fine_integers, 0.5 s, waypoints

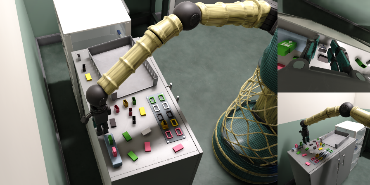R 1002 -352 35, 1 -1 -100, -29 -96 0, 36. Base. Camera 1398 350 1264, -41 -47 -78, -77 64 2
100200,-35223,3459,31042,-4521,92,3645,0,0,0

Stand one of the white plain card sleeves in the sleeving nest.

100171,-35235,3480,31040,-4522,100,2341,6,0,0
